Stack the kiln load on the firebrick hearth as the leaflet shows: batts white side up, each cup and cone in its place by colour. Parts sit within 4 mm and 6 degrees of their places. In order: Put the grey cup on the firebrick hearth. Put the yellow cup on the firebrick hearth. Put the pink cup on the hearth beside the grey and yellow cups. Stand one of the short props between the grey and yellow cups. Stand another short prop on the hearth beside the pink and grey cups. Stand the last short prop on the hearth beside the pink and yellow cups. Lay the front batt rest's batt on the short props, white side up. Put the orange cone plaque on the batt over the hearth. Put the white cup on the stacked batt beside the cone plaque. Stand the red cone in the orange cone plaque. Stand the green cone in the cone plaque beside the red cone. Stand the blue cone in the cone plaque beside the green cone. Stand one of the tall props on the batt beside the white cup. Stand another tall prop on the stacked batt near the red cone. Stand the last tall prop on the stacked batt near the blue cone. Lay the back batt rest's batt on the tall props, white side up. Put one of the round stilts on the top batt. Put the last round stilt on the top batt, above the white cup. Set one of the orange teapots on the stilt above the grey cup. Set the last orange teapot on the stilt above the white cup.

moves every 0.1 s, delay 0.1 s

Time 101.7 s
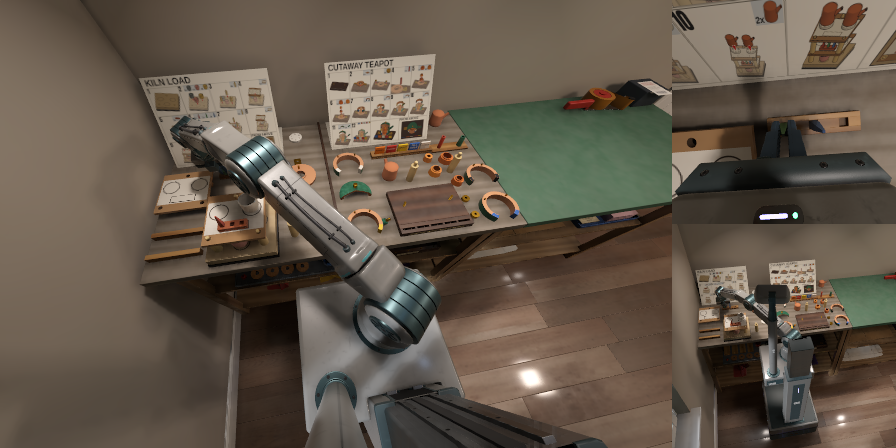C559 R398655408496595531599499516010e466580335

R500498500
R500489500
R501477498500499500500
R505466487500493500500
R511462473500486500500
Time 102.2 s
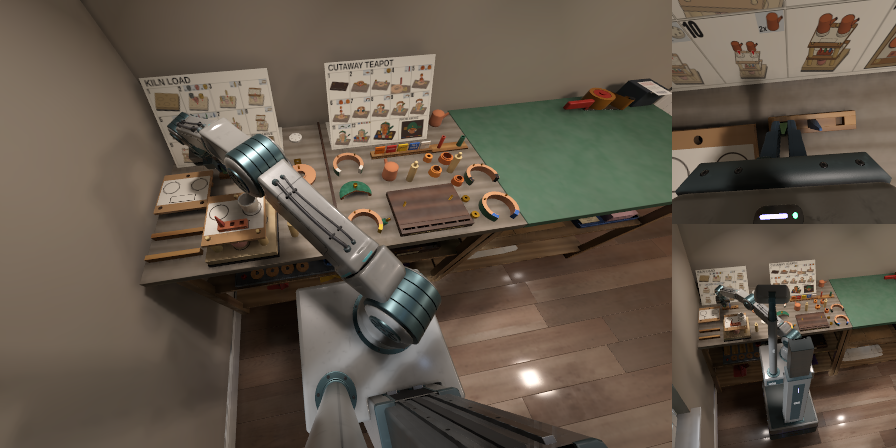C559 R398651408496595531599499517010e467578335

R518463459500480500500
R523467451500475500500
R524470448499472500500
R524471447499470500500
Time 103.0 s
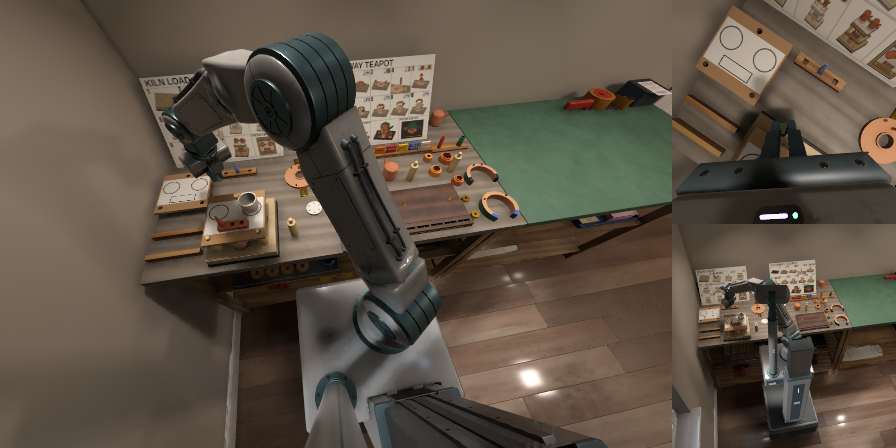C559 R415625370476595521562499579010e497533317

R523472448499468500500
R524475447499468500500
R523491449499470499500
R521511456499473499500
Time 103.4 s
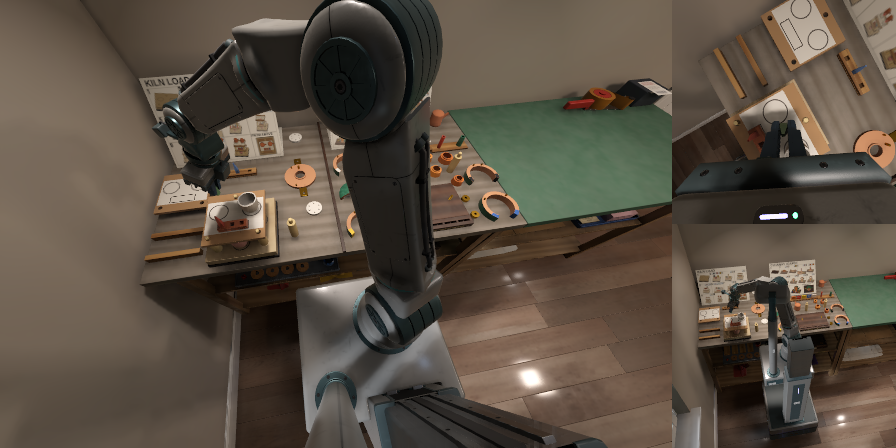C559 R425614348470595508519498598010e513523306

R512529473499479500500
R504536489499485500500
R501529498499491500500
R500515500500495500500
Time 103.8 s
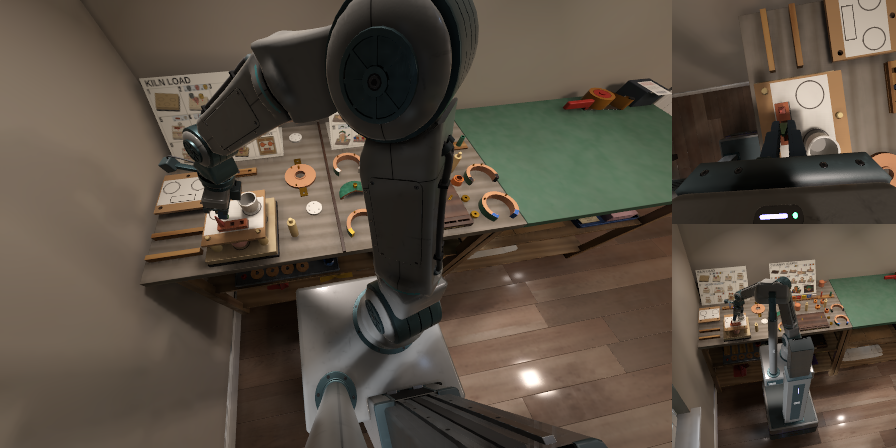C559 R431622335470595498490499599010e516522307

R500506500
R500503500
hold
hold
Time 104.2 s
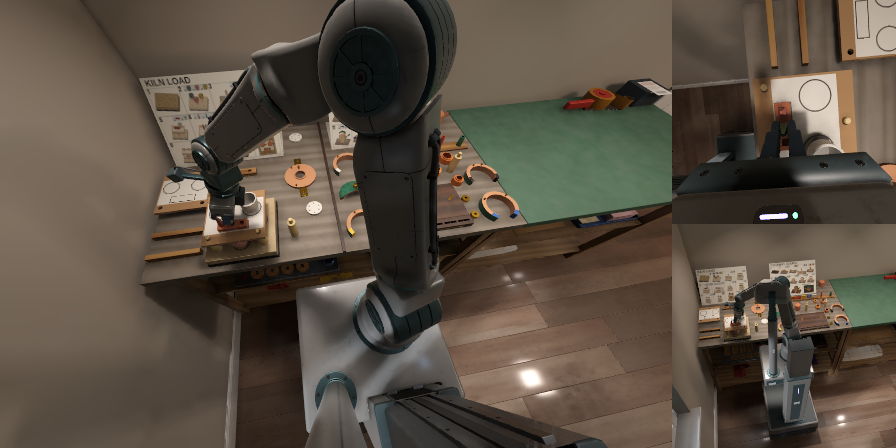C559 R431628335470595496483499599010e515523309

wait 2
R500500500
R501501500
R502501500500499500500
R502503500
R501505500
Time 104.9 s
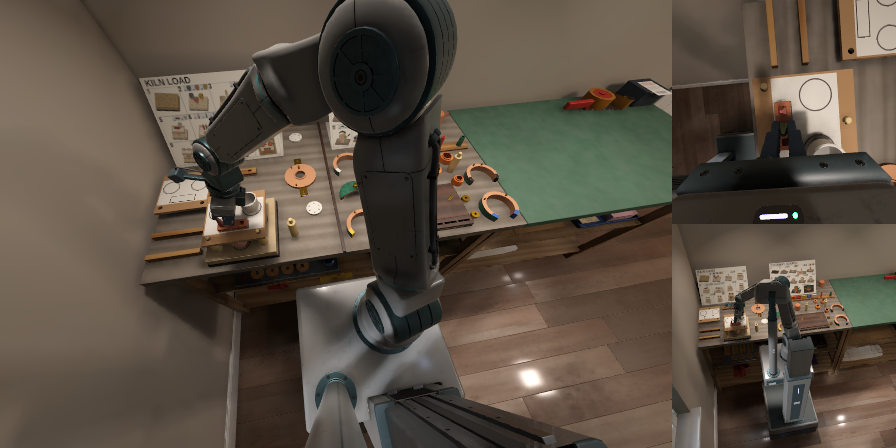C559 R431628335470595496483499599010e515523309

R501506500
R501506500
R501506500
R500505500
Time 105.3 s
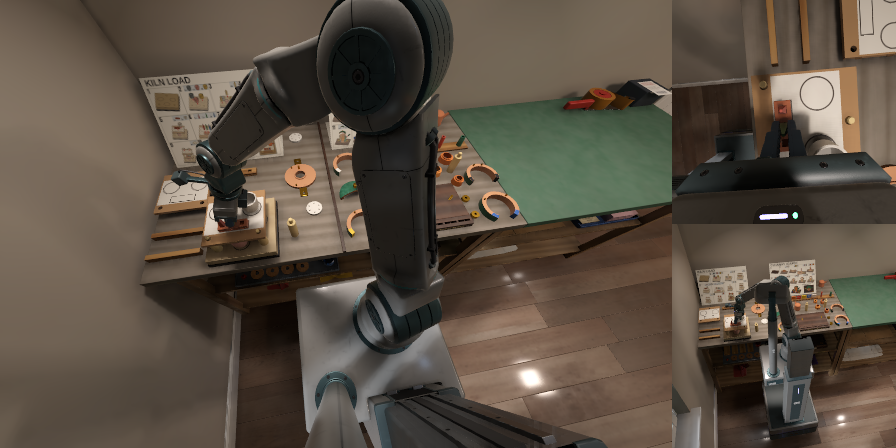C559 R431631335470595496482499598010e514524311

R500503500
R500500500
hold
hold
hold
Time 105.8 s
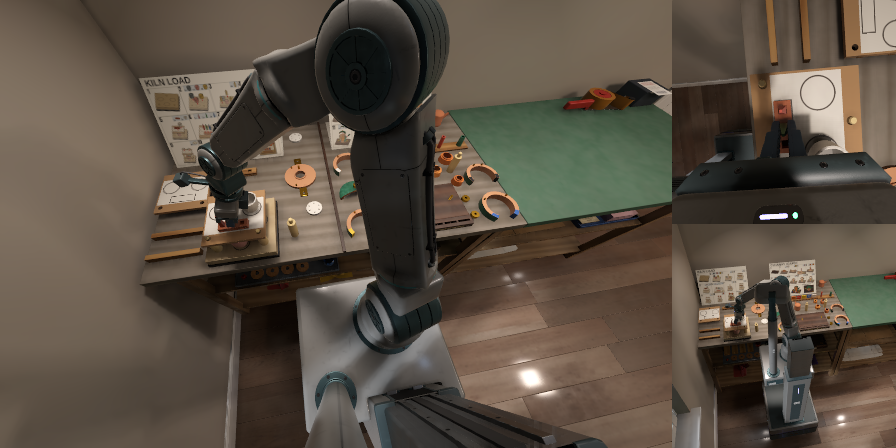C559 R431632335470595496482499598010e514524311

hold
hold
R500500500500500500510
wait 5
R500484500
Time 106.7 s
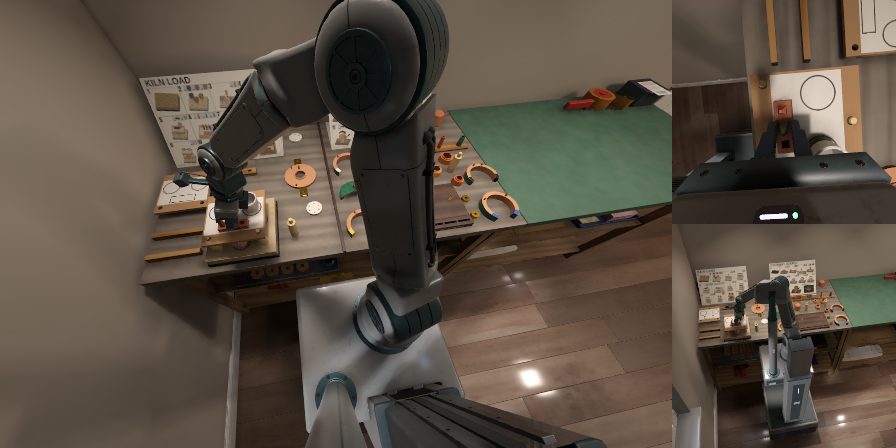C559 R431632335470595496482499598020e514524311

R499466500
R500451500500500499500
R498448505500500498506
R493461521500500498500
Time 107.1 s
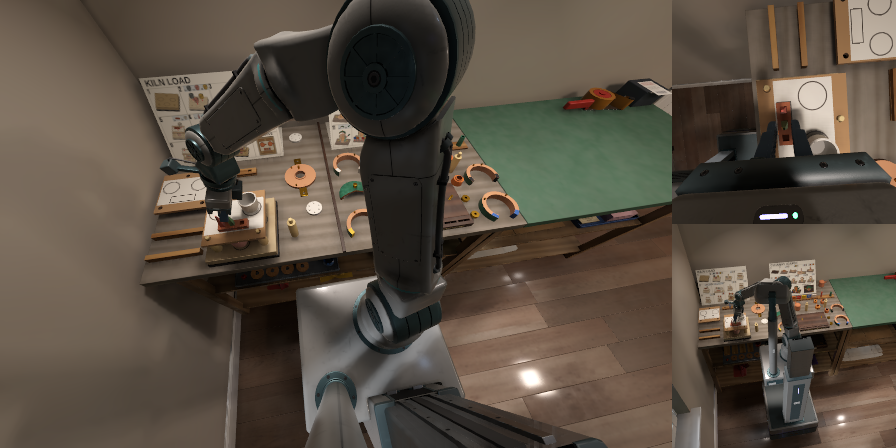C559 R431620335471595496482499598020e518521305

R488481539500500498515
R485504552500500497500
R484520555500500497500
R484527554501500497500
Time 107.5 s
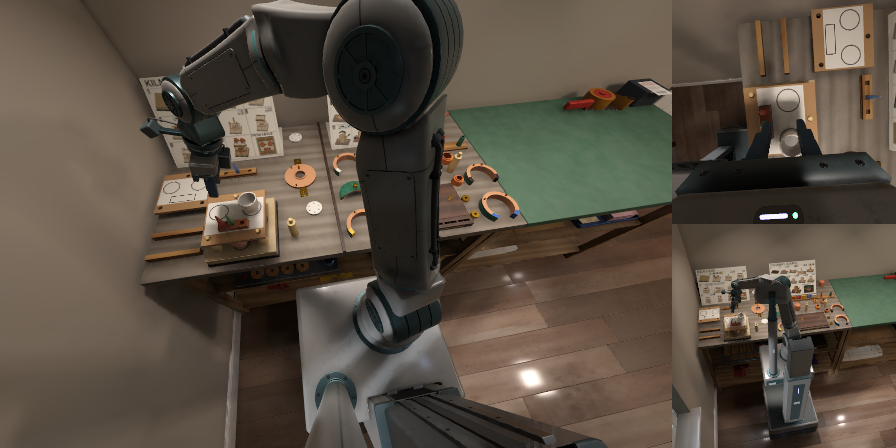C559 R427610349474596496482499598035e515524312

R484528555501500497500
R484527555501500497500
R484528555501501498500
R484528554501500498500
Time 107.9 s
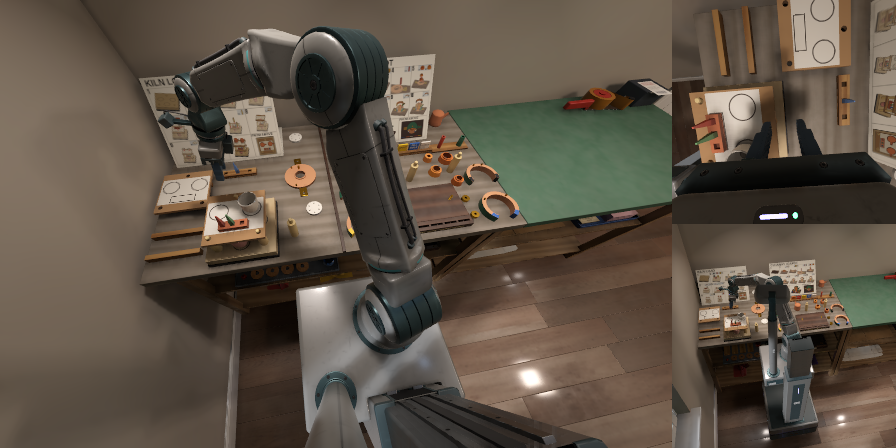C559 R420620372479598496482500598035e504538330

R485527555501500497500
R484528554
R485528552501501498500
R488528541
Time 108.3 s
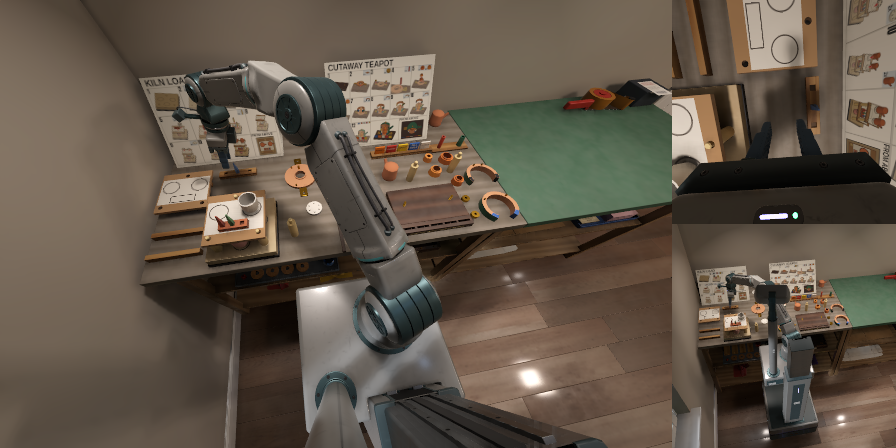C559 R414632395482598497483500598035e492559344

R491526529501500499500
R495518516
R498510507
R500504502501500500500
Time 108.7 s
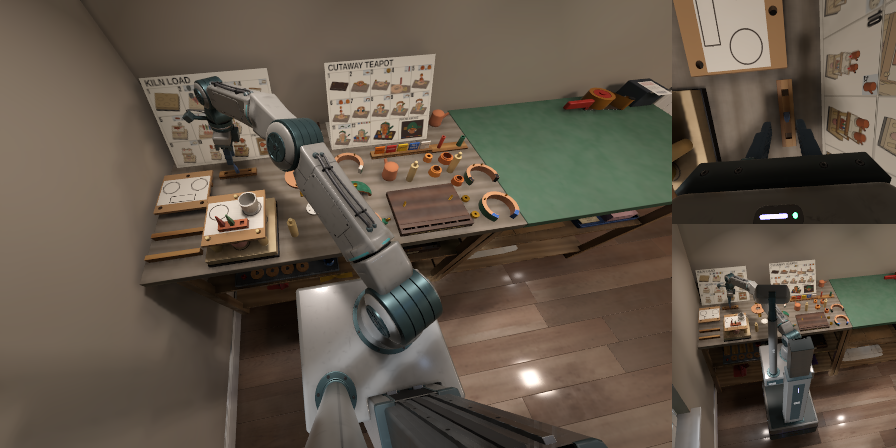C559 R410642409484599497483500599035e483579350

R500502501
hold
R500501500
hold
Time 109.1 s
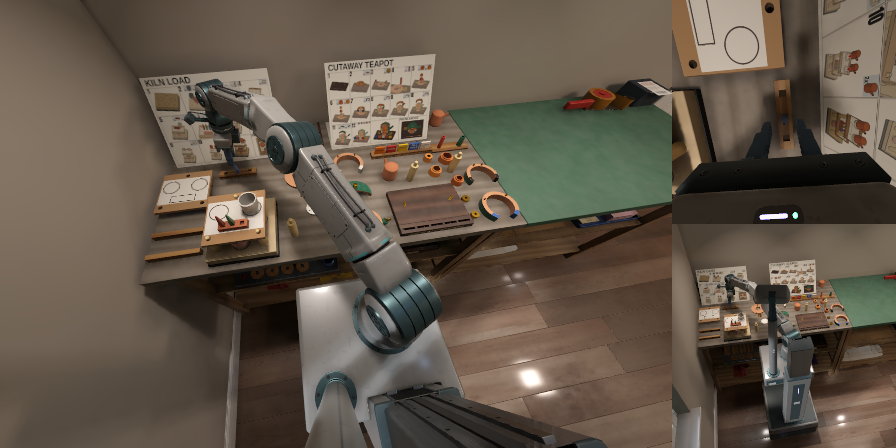C559 R409643409484599498483500599035e482580350

hold
hold
R500511500
R500523500
R500529500
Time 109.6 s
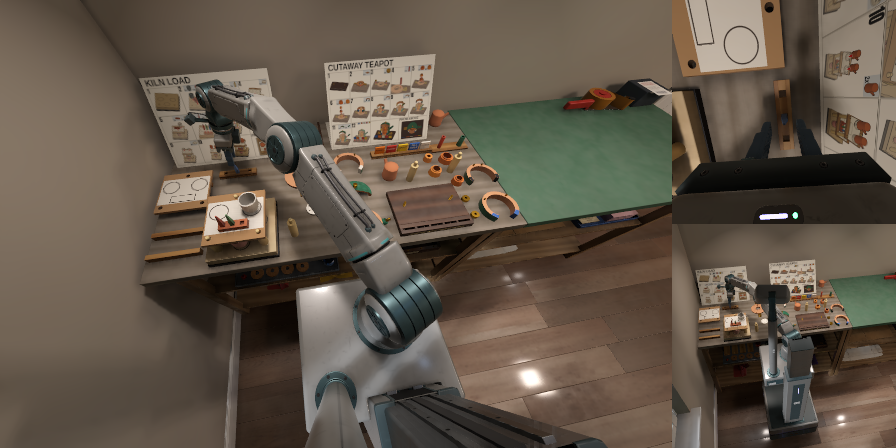C559 R409643409484599498483499599035e482580351

R500525500
R501517500
R501510500
R500504500
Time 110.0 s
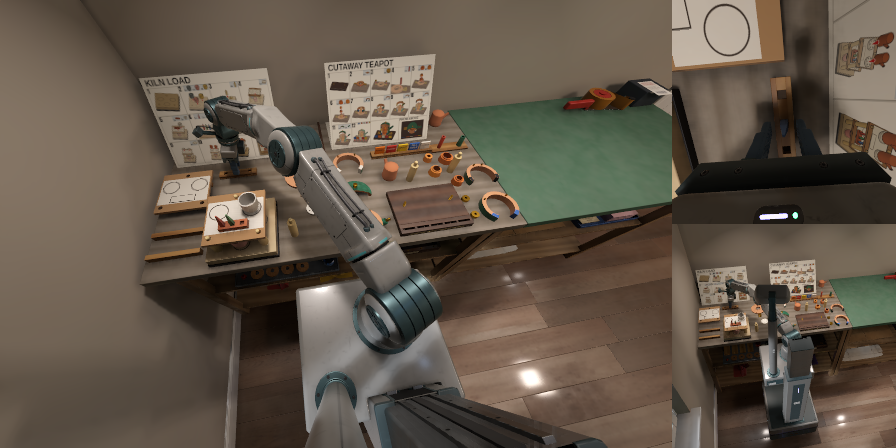C559 R409655409484599498483500599035e482584352

hold
hold
R500499500500500501472
hold
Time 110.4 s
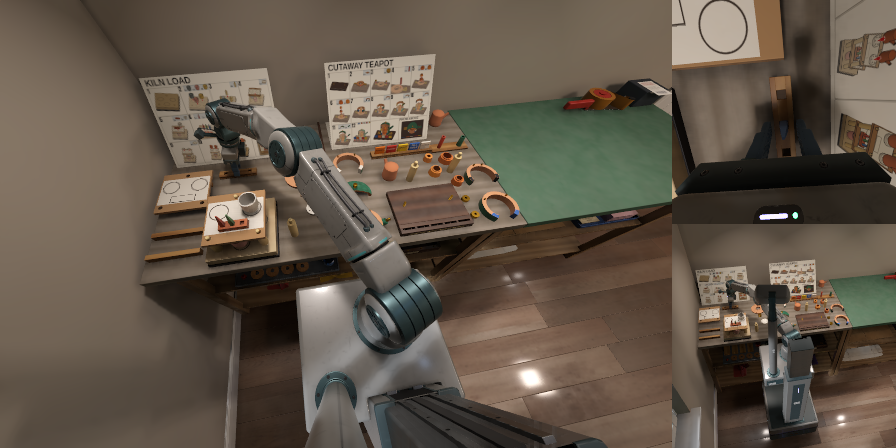C559 R409656409484599498483500599035e482584352

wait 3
R500500500500500500496
hold
hold
R500488500
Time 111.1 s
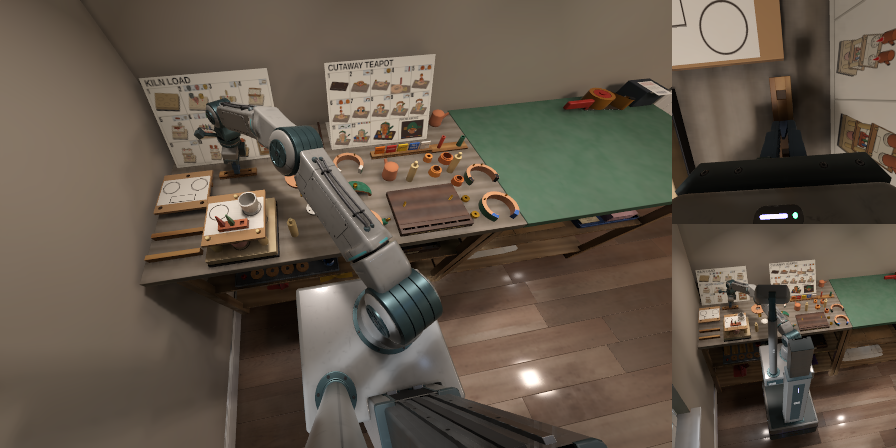C559 R409656409483599498483499599010e482584352

R501475499
R503462492
R506457483
R511456471
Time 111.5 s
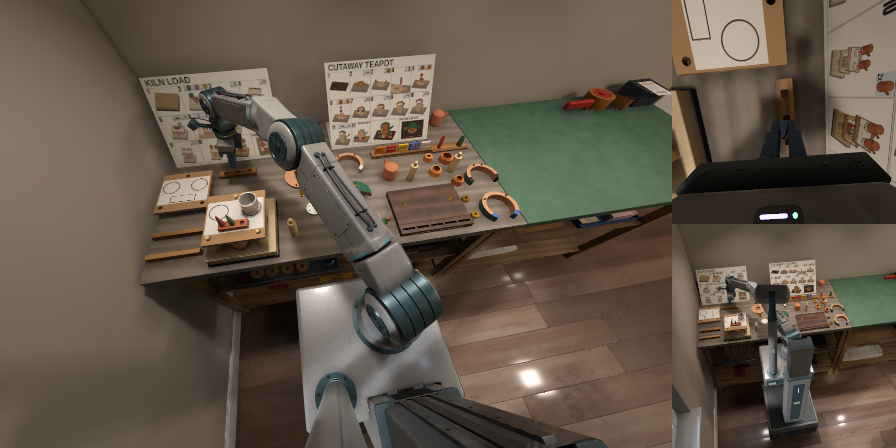C559 R410645407483599498483499599010e484578351

R516459461
R519465454
R520469449
R521474447
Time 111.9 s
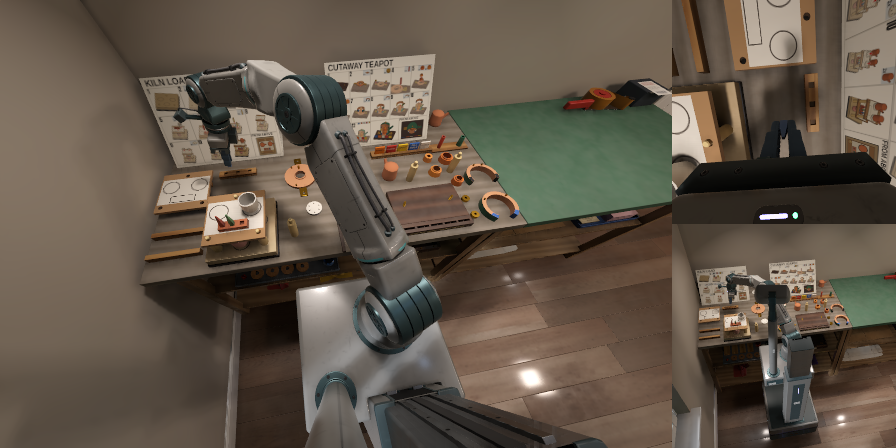C559 R416630393483599499483499599010e493555342

R522476447
R522478446
R522480445
R522484444
